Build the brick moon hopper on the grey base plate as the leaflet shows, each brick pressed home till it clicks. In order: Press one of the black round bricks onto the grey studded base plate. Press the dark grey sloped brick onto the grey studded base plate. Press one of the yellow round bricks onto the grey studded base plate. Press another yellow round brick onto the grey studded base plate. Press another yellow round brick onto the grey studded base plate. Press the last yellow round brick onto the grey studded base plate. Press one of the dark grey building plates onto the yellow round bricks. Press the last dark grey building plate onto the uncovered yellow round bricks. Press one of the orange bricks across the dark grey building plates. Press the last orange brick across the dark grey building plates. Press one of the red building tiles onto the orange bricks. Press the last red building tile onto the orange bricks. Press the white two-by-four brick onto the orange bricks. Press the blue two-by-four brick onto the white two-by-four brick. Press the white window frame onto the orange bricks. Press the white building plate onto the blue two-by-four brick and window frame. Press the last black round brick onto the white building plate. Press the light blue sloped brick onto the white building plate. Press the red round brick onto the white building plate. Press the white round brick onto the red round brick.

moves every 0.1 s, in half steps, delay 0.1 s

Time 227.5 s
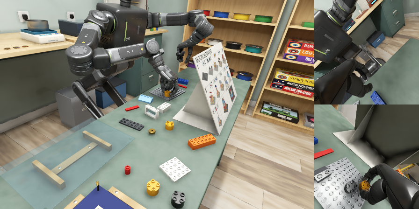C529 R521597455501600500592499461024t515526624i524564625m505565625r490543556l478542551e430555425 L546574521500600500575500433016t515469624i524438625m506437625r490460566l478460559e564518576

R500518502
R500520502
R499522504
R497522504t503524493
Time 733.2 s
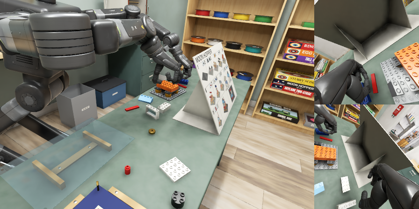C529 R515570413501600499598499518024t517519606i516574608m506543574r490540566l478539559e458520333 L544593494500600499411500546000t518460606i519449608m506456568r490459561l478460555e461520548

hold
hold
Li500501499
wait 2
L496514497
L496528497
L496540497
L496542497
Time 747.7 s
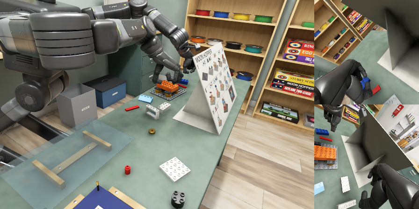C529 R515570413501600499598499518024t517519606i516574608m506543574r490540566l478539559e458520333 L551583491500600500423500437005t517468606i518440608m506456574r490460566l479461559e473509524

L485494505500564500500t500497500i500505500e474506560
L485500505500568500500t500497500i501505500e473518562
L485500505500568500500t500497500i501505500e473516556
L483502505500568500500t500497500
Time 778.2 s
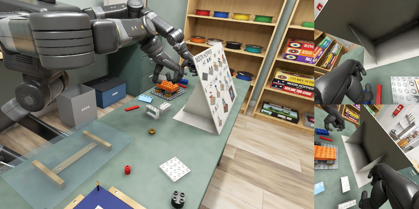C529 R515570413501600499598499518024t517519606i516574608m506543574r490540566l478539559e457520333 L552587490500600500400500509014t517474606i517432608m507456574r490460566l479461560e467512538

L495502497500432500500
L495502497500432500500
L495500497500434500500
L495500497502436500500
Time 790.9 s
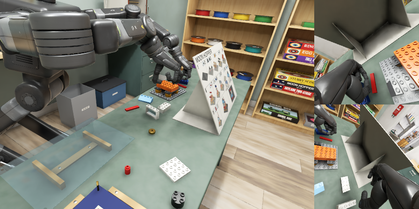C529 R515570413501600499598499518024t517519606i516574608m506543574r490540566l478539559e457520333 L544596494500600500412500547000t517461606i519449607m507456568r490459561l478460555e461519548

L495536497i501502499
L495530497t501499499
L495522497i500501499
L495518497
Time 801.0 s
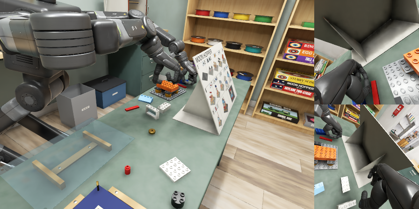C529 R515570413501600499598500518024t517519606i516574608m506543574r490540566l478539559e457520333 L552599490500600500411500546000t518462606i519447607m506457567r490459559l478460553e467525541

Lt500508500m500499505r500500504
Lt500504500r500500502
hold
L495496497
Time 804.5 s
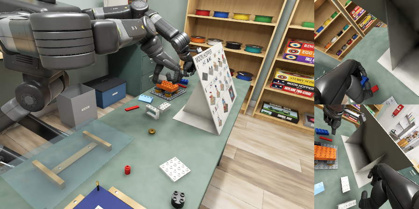C529 R515570413501600499598500518024t517519606i516574608m506543574r490540566l478539559e458520333 L551586490500600500429500429007t517469606i518438608m506457574r490460566l479461559e475514520

L485468503500552500500t500498500i501505500e475480552
L485486505500562500500t500497500i501505500
L485496505500566500500t500496500i501505500
L485500505500566500500i500505500
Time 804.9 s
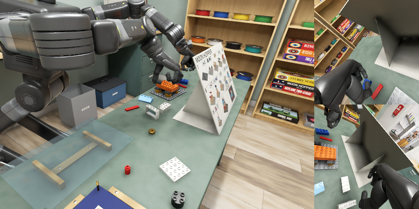C529 R515570413501600499598500518024t517519606i516574608m506543574r490540566l478539559e458520333 L549581491500600500409500459001t517466606i519444608m506457574r490460566l479461559e470508530

L485500505498568500500t500497500i500504500e473518556
L483502505498568500500t500497500i500503500e474520550
L483500505500568500500t500497500e477522542
L483502505500566500500t500496500e483530535
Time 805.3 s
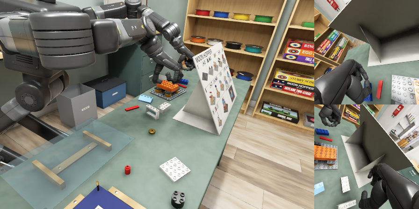C529 R515570413501600499598499518024t517519606i516574608m506543574r490540566l478539559e458520333 L546581493500600500400500506000t518463606i519448608m506457574r490460566l479461559e463510542

L485504503500560500500t500496500e486532528
L489512504500546498500t500495500
L490528500500532500500t501498498i501503498m500500499r500500499
L492548498500518500500m500500497r500500498l500499498
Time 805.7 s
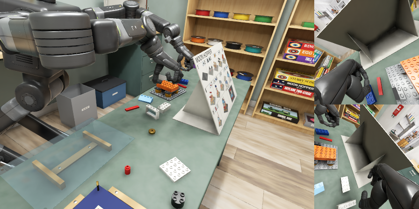C529 R515570413501600499598499518024t517519606i516574608m506543574r490540566l478539559e457520333 L544582494500600500409500542000t517459607i519448609m506457574r490460566l479461559e460514549

L495558497500508500500r500500497l500500498
L494550499t500498499m500500497r500500497l500500497
L495532497m500500497l500499498
L495514497r499499498
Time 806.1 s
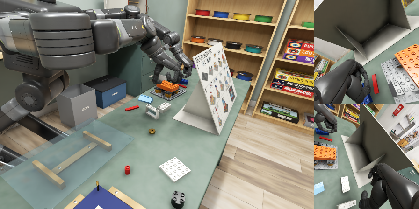C529 R515570413501600499598500518024t517519606i516574608m506543574r490540566l478539559e457520333 L544592494500600500412500547000t518460606i520449608m506456571r491460562l479461557e460520549

Ll500499499
Lm500500499
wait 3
Lt500498499
hold
Li500502499
hold
hold
L496514497
L496528497
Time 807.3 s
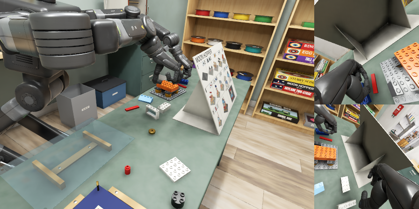C529 R515570413501600499598500518024t517519606i516574608m506543574r490540566l478539559e457520333 L544593494500600500412500547000t518460606i519449608m506456568r490459561l478460555e461521549

L496542499t500499499e513524488
L495542497
L495536497
L495530497
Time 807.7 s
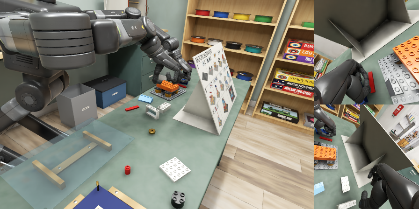C529 R515570413501600499598500518024t517519606i516574608m506543574r490540566l478539559e457520333 L544600494500600500412500547000t517461606i519449608m506456568r490459561l478460555e462523548

L495522497
L497518495
L501512494i500501499
L508510489t500497499i500501500
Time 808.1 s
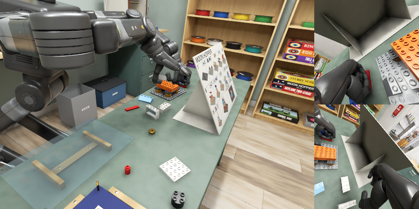C529 R515570413501600499598499518024t517519606i516574608m506543574r490540566l478539559e457520333 L544604494500600500412501547000t517461606i520450607m506456568r490459561l478460555e463525547

L522510484t501496499i501502500m500499499r500499498l501500498
L533510480m500499498
L528510481t501495499m500500497r500499498l500499498
L517510485m500500498r500499498
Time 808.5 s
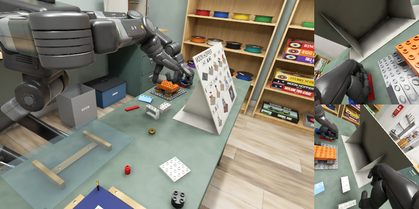C529 R515570413501600499598499518024t517519606i516574608m506543574r490540566l478539559e458520333 L549604492500600500412501547000t518461605i521451606m506456567r490458560l479460554e466527543

Li499502499
L497506495
L495498497m500500499l501500499
L495484497t501496499l500500499
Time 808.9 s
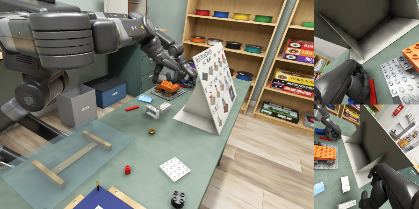C529 R515570413501600499598500518024t517519606i516574608m506543574r490540566l478539559e458520333 L552604490500600500412500547000t517460605i519450607m507456565r490458558l478459553e467528540

L495468497t501500500i500498500m500500502r500501501l501501501e500490498
L495456497t500507501i499490501m500501505r500502503l501502503
L495468497t500512501i498484500m500502506r500502507l501502506
Lt499512500m500500507r500501506
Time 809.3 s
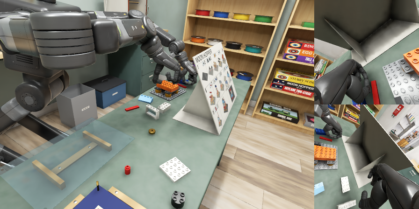C529 R515570413501600499598499518024t517519606i516574608m506543574r490540566l478539559e457520333 L552599490500600500412500547000t518462606i519446607m507456567r490459559l479460554e467525541

Lt500508500i499492500r500500504
Lr500500502l500500502
Lt500501500
L495496497r500500501
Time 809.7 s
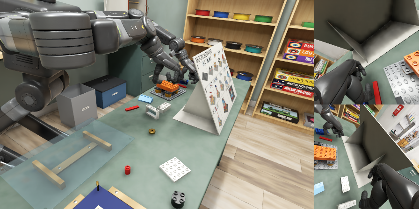C529 R515570413501600499598500518024t517519606i516574608m506543574r490540566l478539559e457520333 L552598490500600500412500547014t517474607i517432608m507456574r490460565l479461559e467524541

L495488497
L496474497500494500500
L496456497500486500500
L495450497500472500500
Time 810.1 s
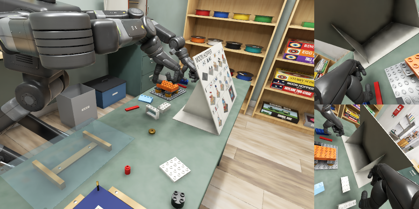C529 R515570413501600499598500518024t517519606i516574608m506543574r490540566l478539559e457520333 L552594490500600500410500544014t517474606i517432608m507456574r490460566l479461559e466523541

L493462496502456500500e503460484
L493478496502444500500
L495490497500436500500
L496498497500432500500
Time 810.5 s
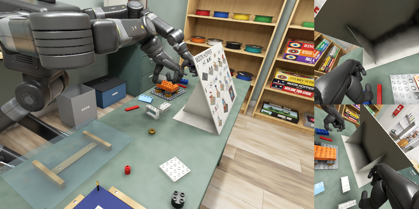C529 R515570413501600499598500518024t517519606i516574608m506543574r490540566l478539559e457520333 L552587490500600500401500515014t517474606i517432608m507456574r490460566l479461559e466514539

L496500497500432500500e523494456
L495500497500432500500
L495500497500432500500
L495502497500432500500
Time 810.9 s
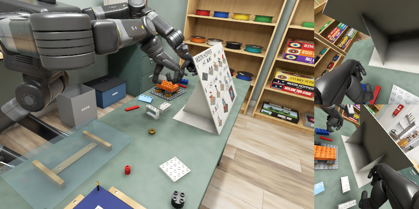C529 R515570413501600499598500518024t517519606i516574608m506543574r490540566l478539559e458520333 L552587490500600500405500468014t517474606i517432608m507456574r490460566l479461559e470511532

L495502497500436500500e526512442
L495502497502446500500
L495502497502458500500
L495510497500474500500
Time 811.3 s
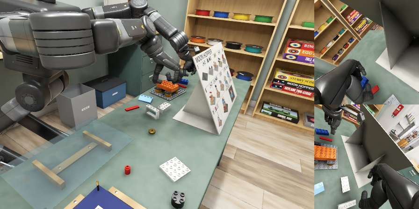C529 R515570413501600499598499518024t517519606i516574608m506543574r490540566l478539559e458520333 L551587490500600500426500433014t517474606i517432608m507456574r490460566l479461559e474511522

L496516499500488500500
L498520500
L498518498
L496510497
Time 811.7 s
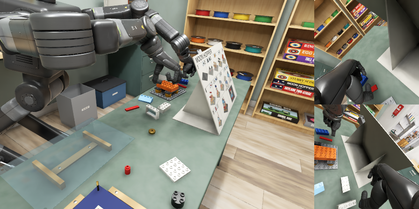C529 R515570413501600499598500518024t517519606i516574608m506543574r490540566l478539559e458520333 L551590490500600500432500426014t517474606i517432608m507456574r490460566l479461559e475513519

hold
hold
hold
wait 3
L496494497t500495500i500505500
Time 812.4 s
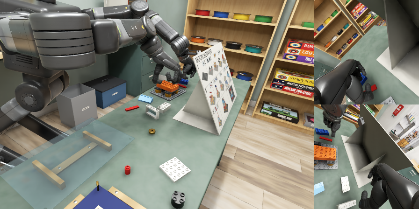C529 R515570413501600499598500518024t517519606i516574608m506543574r490540566l478539559e458520333 L551591490500600500432500427014t517474606i517432608m507456574r490460566l479461559e475514519

L496484497500502500500
L496464499500510500500i500505500
L494452501500520500500i500505500e488476522
L489454502500536500500t500499500i500505500
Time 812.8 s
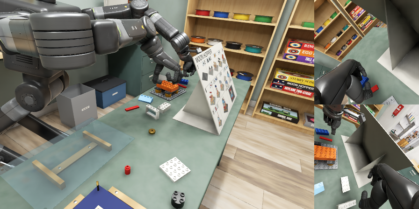C529 R515570413501600499598500518024t517519606i516574608m506543574r490540566l478539559e458520333 L551586490500600500429500430007t517469606i518437608m507456574r490460566l479461559e475512520

L485470503500550500500t500498500i500505500
L485486505500560500500t500497500i500505500
L485496505500566500500t501496500i501505500e473506562
L485500505500568500500i501505500e472510560
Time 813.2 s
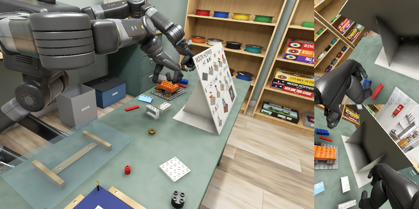C529 R515570413501600499598499518024t517519606i516574608m506543574r490540566l478539559e458520333 L549581491500600500409500459001t517466607i518444608m507456574r490460566l479461559e470507530

L483500505498568500500t500497500i501505500e475516554
L483500505498568500500t500497500
L483500505500566500500t500497500
L485502505500564500500t500496500
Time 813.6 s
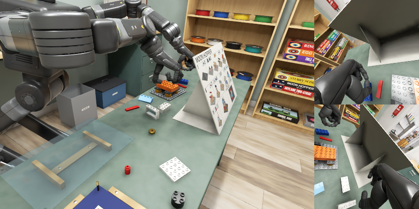C529 R515570413501600499598499518024t517519606i516574608m506543574r490540566l478539559e457520333 L546581493500600500400500506000t518463607i520449608m507456574r490460566l479461559e463508541

L485504503500562500500t500495499
L487514502500548498500t500500499i500501499
L490528500500532498500t500498498i500503498m500500499r500500499l500500499
L492548498500518500500m500500497r500500497l500500498
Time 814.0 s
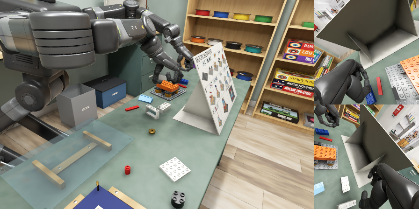C529 R515570413501600499598500518024t517519606i516574608m506543574r490540566l478539559e457520333 L544583494500600500409500542000t518461607i519449608m507456574r490460566l479461559e460513548

L495558497l501500497e514536493
L495550497m500500497r500500497e512530492
L495530497m500500497r500499498l501499498e510518492
L495512497r500499498e507518495
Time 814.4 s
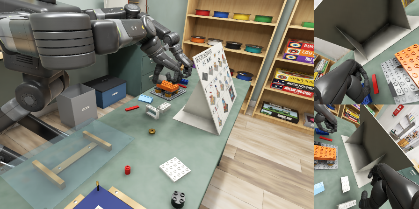C529 R515570413501600499598500518024t517519606i516574608m506543574r490540566l478539559e458520333 L544592494500600500412500547000t517461606i519449608m507456570r490460563l479461557e461518548

Ll500499499e505514497
hold
hold
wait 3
L496514499
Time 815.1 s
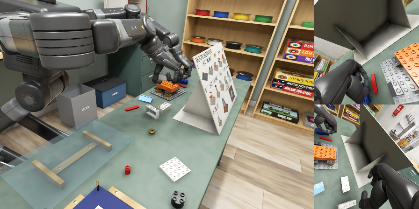C529 R515570413501600499598499518024t517519606i516574608m506543574r490540566l478539559e458520333 L544593494500600500412500547000t517461606i519449608m507456569r490459561l479460555e461519548

L496530499
L494542499
L495542497
L495536497t500498499
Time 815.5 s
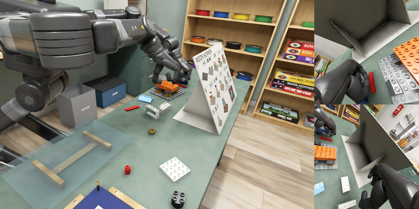C529 R515570413501600499598500518024t517519606i516574608m506543574r490540566l478539559e458520333 L544599494500600500412500547000t517461606i519449608m507456569r490459561l479460555e462521548

L495530497
L495522497i500501499
L495518495e508514489
L501512494
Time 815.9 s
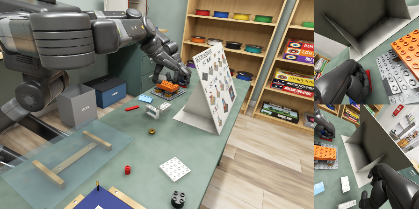C529 R515570413501600499598499518024t517519606i516574608m506543574r490540566l478539559e458520333 L544604494500600499412500547000t517461606i519450607m507456569r490459561l479460555e463524547

L508512489t501497498i501502499m500500499r500500499l500500499
L522512484m500500498r500499498l500499498
L533510480t500496499i500503500m500500497r500499497
L529510479l500499498
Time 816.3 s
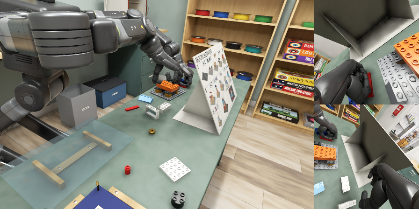C529 R515570413501600499598499518024t517519606i516574608m506543574r490540566l478539559e458520333 L548604492500600499411501546000t518461605i520451606m507456567r490458560l479459554e465525544

L517510485i500502500m500500498
L505510493t501495499
L497508495r499499499
L495498497t501496499
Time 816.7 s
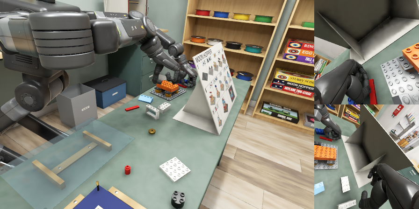C529 R515570413501600499598500518024t517519606i516574608m506543574r490540566l478539559e458520333 L552604490500600499411500547000t517461605i520450607m507456565r490458558l478459552e468527540

L495484497
L495468497t501500500i500498500m500500502r500501501l501501501
L495456497t500507501i498489501m499500506r500500502l501502505e500488500
L493470496t500511501i498484501r500501505l500501503
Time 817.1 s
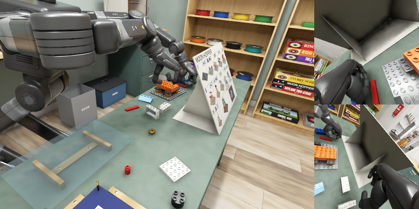C529 R515570413501600499598500518024t517519606i516574608m506543574r490540566l478539559e458520333 L552601490500600500412500547000t518461606i520448607m507456566r490458558l479459553e467526540

L495486497t500512501i498486501m500500506l500501505
Lm500501504l500501504
L496500497m500500503r500500502l501501503
Li500499499r500500502
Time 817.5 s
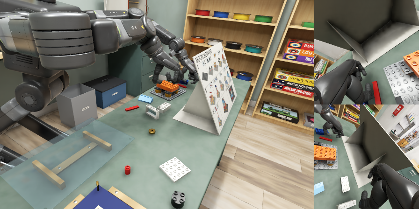C529 R515570413501600499598499518024t517519606i516574608m506543574r490540566l478539559e457520333 L552598490500600500412500547013t518473607i518433608m506457573r490459563l478461559e467523541

L495496497
L495490497r500500501
L496474497500496500500r500501501
L496458497500486500500
L495450497500472500500r500501501
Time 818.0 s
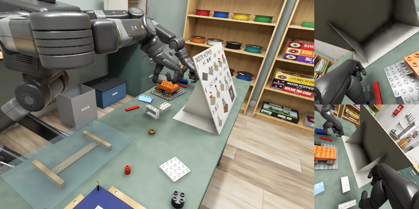C529 R515570413501600499598500518024t517519606i516574608m506543574r490540566l478539559e457520333 L552596490500600500411500546015t518474607i518432607m506456574r490459565l479461560e467522541

L493462496502456500500e503458482
L493476496502444500500e509472477
L495490497502436500500e513492474
L496498497500432500500
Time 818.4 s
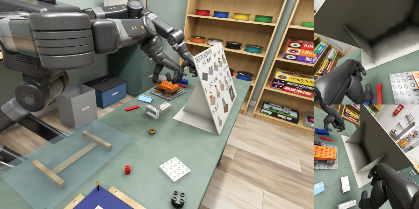C529 R515570413501600499598500518024t517519606i516574608m506543574r490540566l478539559e457520333 L552588490500600500402500520015t518474607i518432607m506456574r490460566l479461560e466513539

L496502497500432500500
L495502497500434500500
L495500497500432500500
L495500497500434500500e525506446
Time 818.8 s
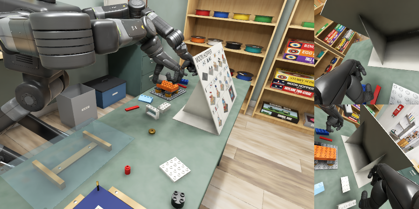C529 R515570413501600499598500518024t517519606i516574608m506543574r490540566l478539559e457520333 L552587490500600500404500474015t518474607i518432607m506456574r490460566l479461560e470512533

L495500497500436500500
L495502497502446500500
L495504497502458500500
L496510497500474500500
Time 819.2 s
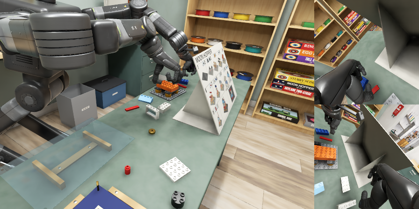C529 R515570413501600499598500518024t517519606i516574608m506543574r490540566l478539559e458520333 L551587490500600500424500435015t518474607i518432607m506456574r490460566l479461560e474512523

L496516499500488500500
L498520500
L496516499
L496510497
